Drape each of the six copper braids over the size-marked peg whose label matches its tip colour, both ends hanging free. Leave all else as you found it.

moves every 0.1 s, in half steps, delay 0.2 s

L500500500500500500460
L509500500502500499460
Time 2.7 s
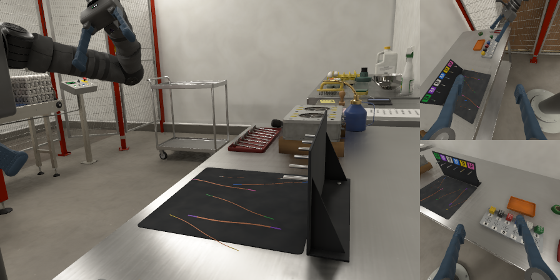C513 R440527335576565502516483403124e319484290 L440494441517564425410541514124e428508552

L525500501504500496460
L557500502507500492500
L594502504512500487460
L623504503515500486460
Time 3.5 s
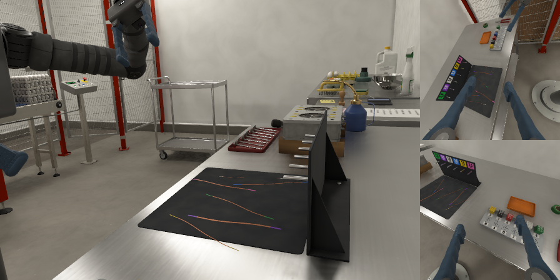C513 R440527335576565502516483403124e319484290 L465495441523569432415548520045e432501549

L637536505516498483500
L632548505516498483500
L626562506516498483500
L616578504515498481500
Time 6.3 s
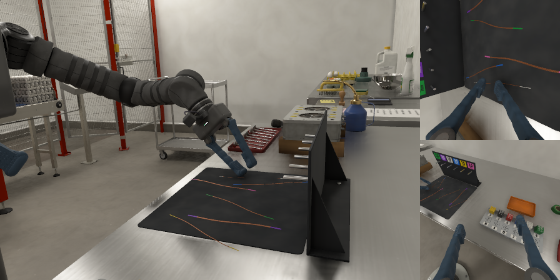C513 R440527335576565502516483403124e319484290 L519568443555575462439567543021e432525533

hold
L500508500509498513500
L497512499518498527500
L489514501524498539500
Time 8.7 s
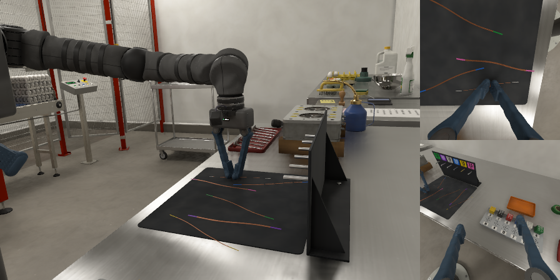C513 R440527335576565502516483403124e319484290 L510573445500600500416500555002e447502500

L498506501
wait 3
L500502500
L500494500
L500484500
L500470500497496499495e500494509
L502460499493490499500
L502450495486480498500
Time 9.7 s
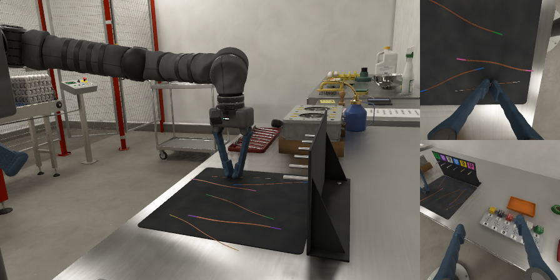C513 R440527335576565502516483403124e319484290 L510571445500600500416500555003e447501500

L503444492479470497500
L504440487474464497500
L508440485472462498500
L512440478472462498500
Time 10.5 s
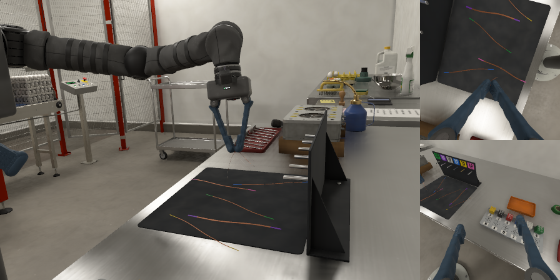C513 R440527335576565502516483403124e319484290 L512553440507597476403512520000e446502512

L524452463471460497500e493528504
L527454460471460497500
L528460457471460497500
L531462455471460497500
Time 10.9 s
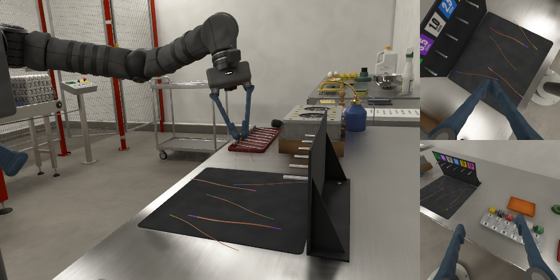C513 R440527335576565502516483403124e319484290 L516543433517591462401515492000e446505512

L533466454470460495500
L536470451470460495500
L536474452470460495500e496522484
L541478452471460497500e497520481
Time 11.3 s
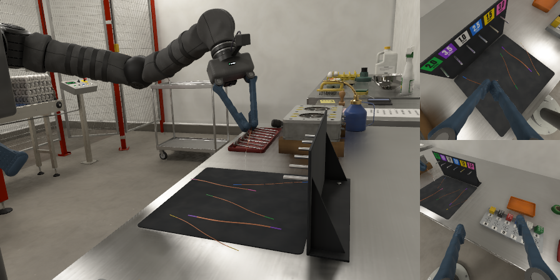C513 R440527335576565502516483403124e319484290 L521538426527584453406513470000e445510510

L541480452471460497500e497514481
L545486455471460497500e498516479
L546488459472462494500e498512479
L545494466475468495500e500506482
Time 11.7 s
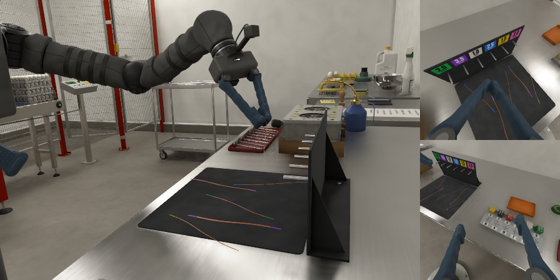C513 R440527335576565502516483403124e319484290 L527534418539576448416507447000e444512506

L542498472480474496500
L546504477
L553512476495492498500
L554520479
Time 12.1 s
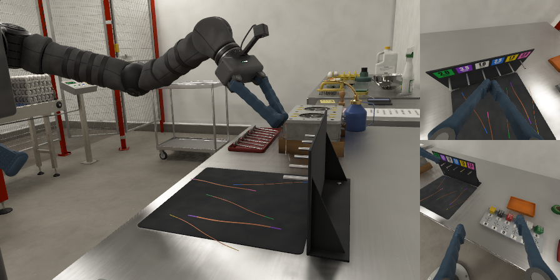C513 R440527335576565502516483403124e319484290 L535533412550568446427500432000e444513502

L546530481
L534534487
L522534491
L513530495
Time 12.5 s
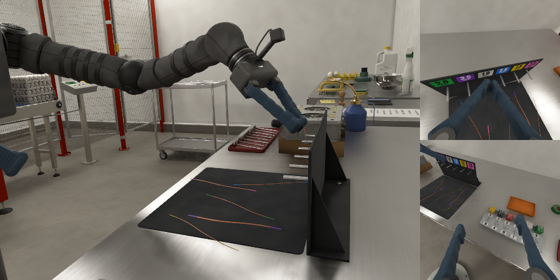C513 R440527335576565502516483403124e319484290 L543537409551567447428499430000e445510493

L505524497
L503514501
hold
hold
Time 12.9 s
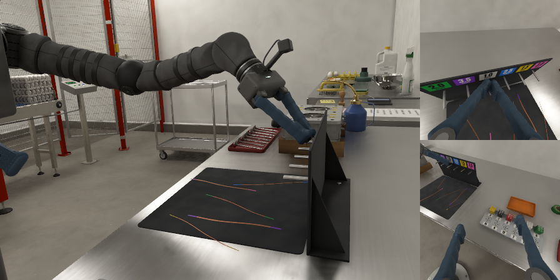C513 R440527335576565502516483403124e319484290 L545542408552567447428500430000e445511490

L500500500
hold
hold
hold
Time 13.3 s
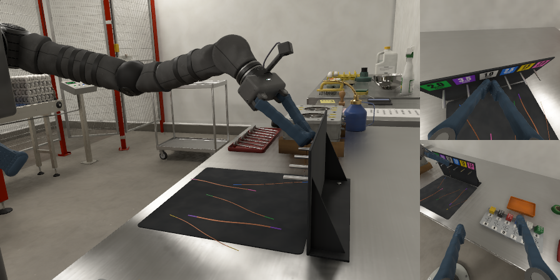C513 R440527335576565502516483403124e319484290 L546542408552567447428500430000e444511491

hold
hold
hold
hold
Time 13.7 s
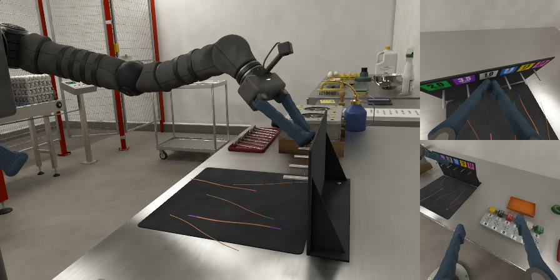C513 R440527335576565502516483403124e319484290 L546542408552567447428500430000e444511490

hold
hold
hold
hold
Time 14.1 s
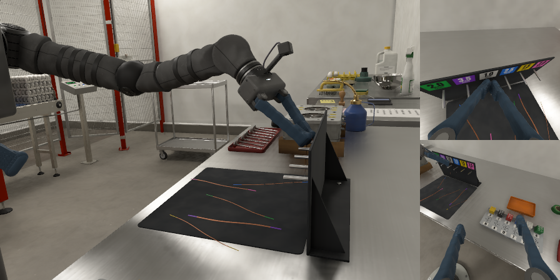C513 R440527335576565502516483403124e319484290 L546542408552567447428500430000e444511490

hold
hold
hold
hold
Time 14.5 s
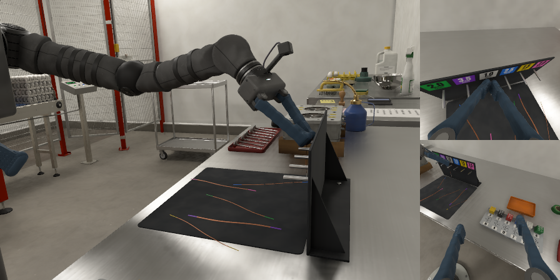C513 R440527335576565502516483403124e319484290 L546542408552567447428500430000e444511490

hold
hold
hold
hold
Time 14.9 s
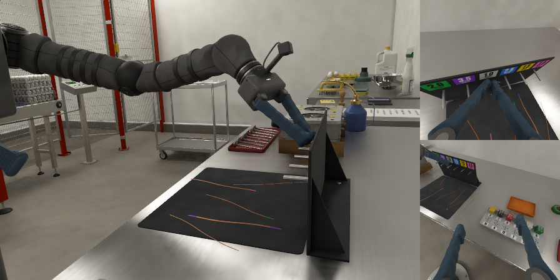C513 R440527335576565502516483403124e319484290 L546542408552567447428500430000e444511490

hold
hold
hold
hold
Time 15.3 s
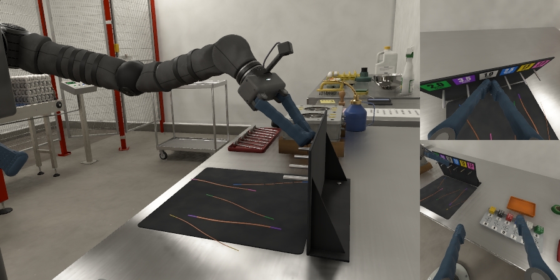C513 R440527335576565502516483403124e319484290 L546542408552567447428500430000e444511490

hold
hold
hold
hold
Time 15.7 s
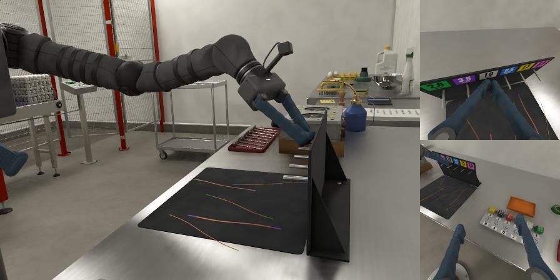C513 R440527335576565502516483403124e319484290 L546542408552567447428500430000e444511490

hold
hold
hold
hold
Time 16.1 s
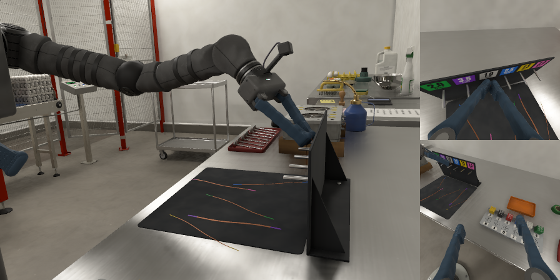C513 R440527335576565502516483403124e319484290 L546542408552567447428500430000e444511490

hold
hold
hold
hold
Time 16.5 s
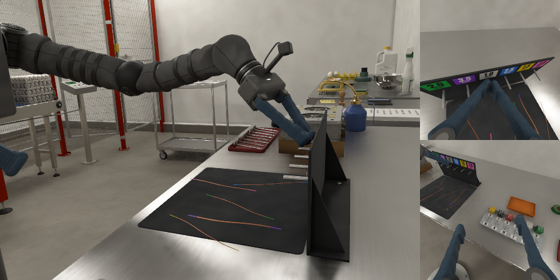C513 R440527335576565502516483403124e319484290 L546542408552567447428500430000e444511490

hold
hold
hold
hold
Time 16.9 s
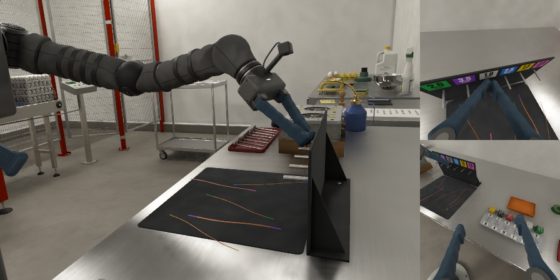C513 R440527335576565502516483403124e319484290 L546542408552567447428500430000e444511490

hold
hold
hold
hold
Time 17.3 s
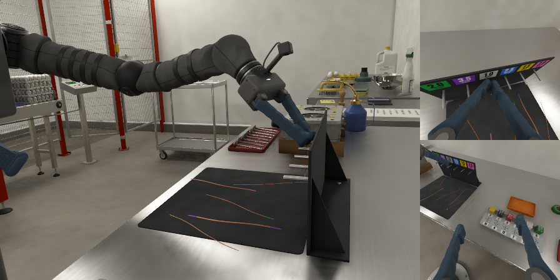C513 R440527335576565502516483403124e319484290 L546542408552567447428500430000e444511490

hold
hold
hold
hold
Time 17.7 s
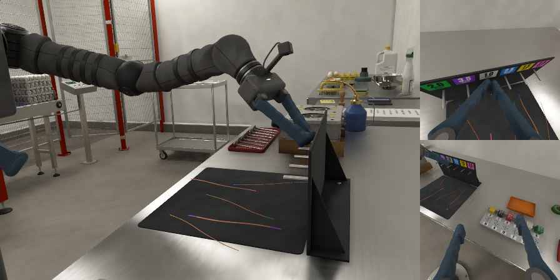C513 R440527335576565502516483403124e319484290 L546542408552567447428500430000e444511490

hold
hold
hold
hold
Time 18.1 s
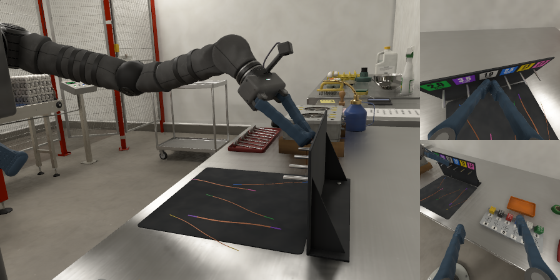C513 R440527335576565502516483403124e319484290 L546542408552567447428500430000e444511490

hold
hold
hold
hold
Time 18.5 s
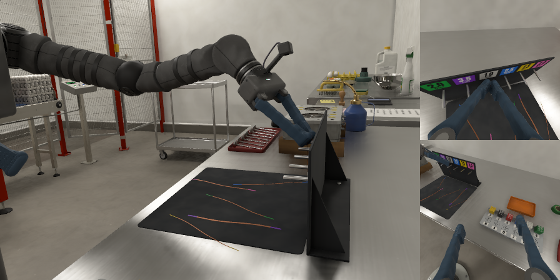C513 R440527335576565502516483403124e319484290 L546542408552567447428500430000e444511490

hold
hold
hold
hold
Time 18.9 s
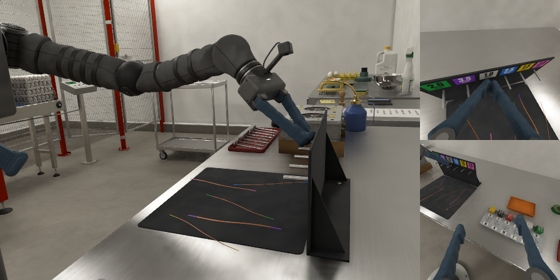C513 R440527335576565502516483403124e319484290 L546542408552567447428500430000e444511490

hold
hold
hold
hold
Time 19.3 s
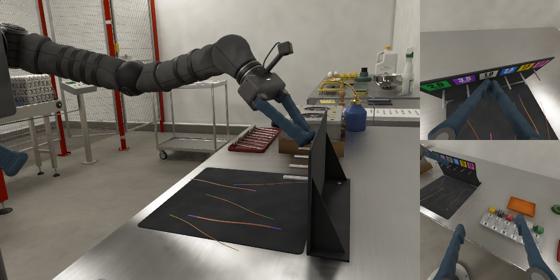C513 R440527335576565502516483403124e319484290 L546542408552567447428500430000e444511491

hold
hold
hold
hold
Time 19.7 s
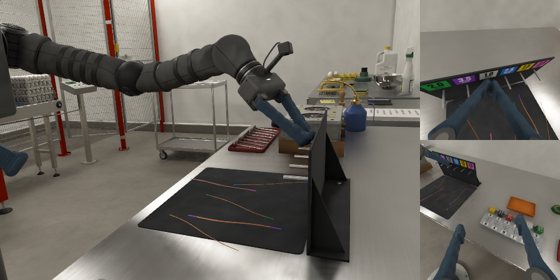C513 R440527335576565502516483403124e319484290 L546542408552567447428500430000e444511491

hold
hold
hold
hold
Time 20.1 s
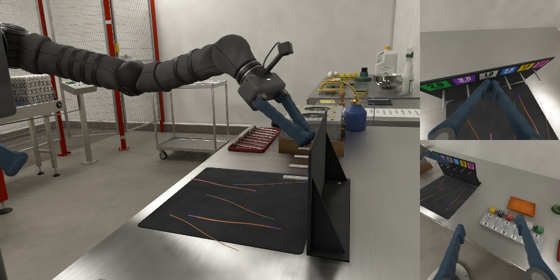C513 R440527335576565502516483403124e319484290 L546542408552567447428500430000e444511490

hold
hold
hold
hold
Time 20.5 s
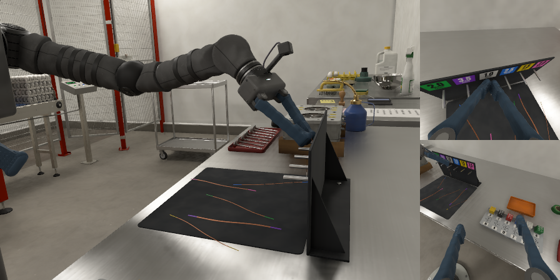C513 R440527335576565502516483403124e319484290 L546542408552567447428500430000e444511490

hold
hold
hold
hold
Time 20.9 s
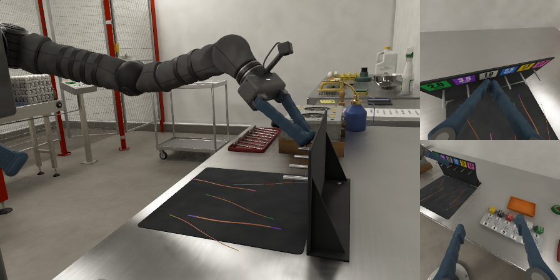C513 R440527335576565502516483403124e319484290 L546542408552567447428500430000e444511490

hold
hold
hold
hold
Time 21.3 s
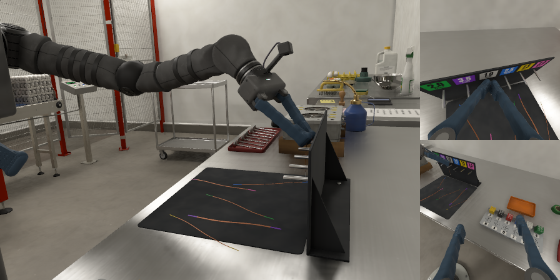C513 R440527335576565502516483403124e319484290 L546542408552567447428500430000e444511490

hold
hold
hold
hold
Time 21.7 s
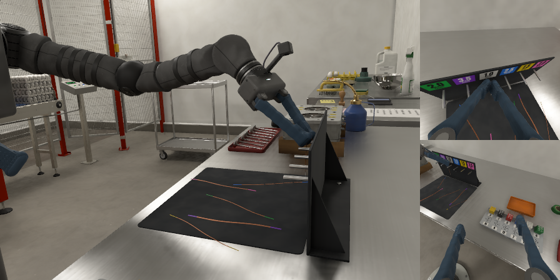C513 R440527335576565502516483403124e319484290 L546542408552567447428500430000e444511490

hold
hold
hold
hold
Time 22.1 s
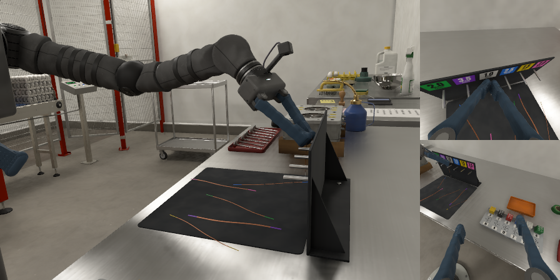C513 R440527335576565502516483403124e319484290 L546542408552567447428500430000e444511490

hold
L500500500500500500519
hold
hold
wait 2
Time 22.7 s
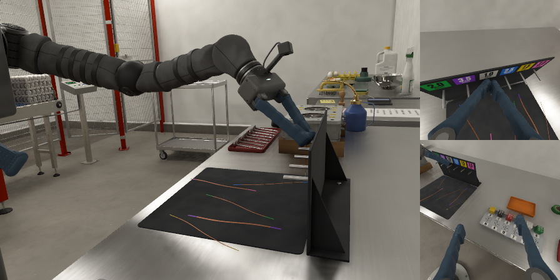C513 R440527335576565502516483403124e319484290 L546542408552567447428500430009e444511490

hold
hold
hold
hold
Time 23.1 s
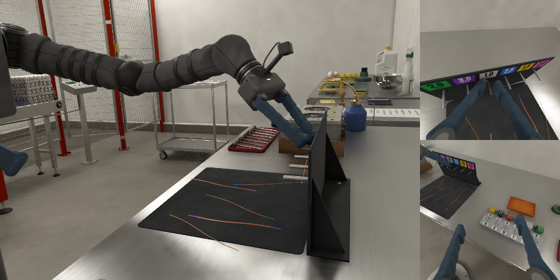C513 R440527335576565502516483403124e319484290 L546542408552567447428500430019e444511490

hold
hold
hold
hold
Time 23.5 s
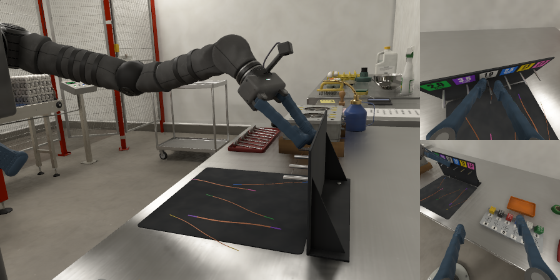C513 R440527335576565502516483403124e319484290 L546542408552567447428500430019e444511490

hold
hold
hold
L491488505500500500503
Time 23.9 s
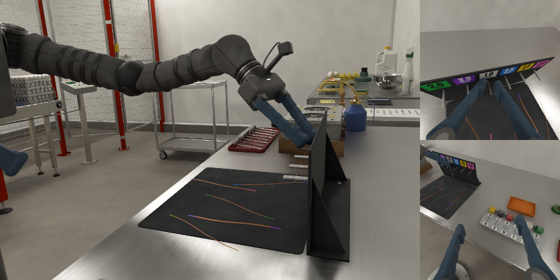C513 R440527335576565502516483403124e319484290 L546542408552567447428500430019e444511490

L481476507502500499500
L474472511505504497500
L469478514512510494500
L466486522521516489500
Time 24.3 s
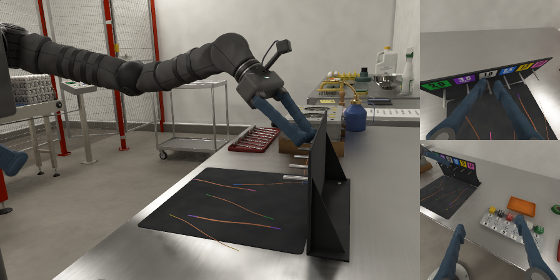C513 R440527335576565502516483403124e319484290 L544540409552567447428501430022e445512494

L461492529529522483500
L459500539533526481500
L461508542536528482500
L466516544536528482500
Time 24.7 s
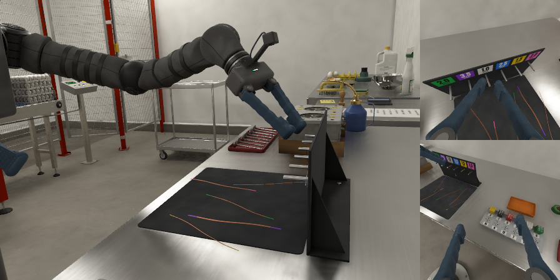C513 R440527335576565502516483403124e319484290 L537537413553570451422518440022e445511502

L471524544536528482500
L477532543536528482500e493502544
L481538543537528481500
L486544539537528481500
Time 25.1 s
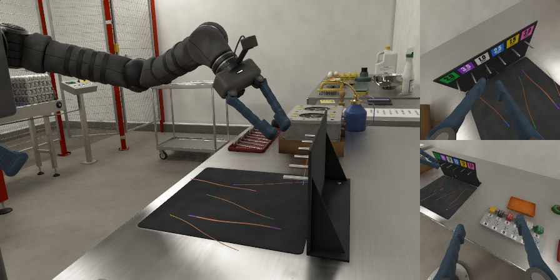C513 R440527335576565502516483403124e319483290 L532540420554572457417536456022e444510511

L489546537537528479500
L491550531535528480500
L495552530536528482500
L497554521536528482500
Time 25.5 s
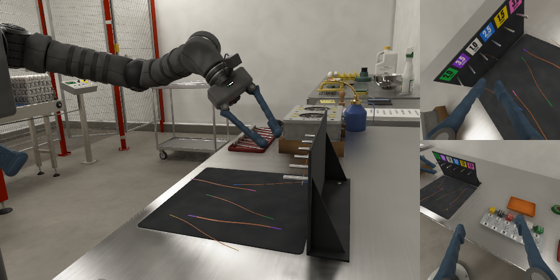C513 R440527335576565502516483403124e319484290 L530548427557574464418554482022e443511517

L498554519536528482500
L498552514537528479500
L500546509535526480500
L500536504529522483500
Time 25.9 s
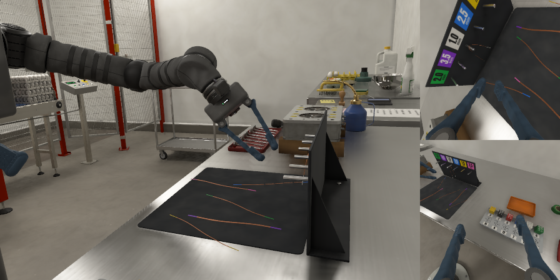C513 R440527335576565502516483403124e319484290 L530556430559574469423564505022e443512519

L501524502522518486500
L501512502514510493500
L500506500
hold
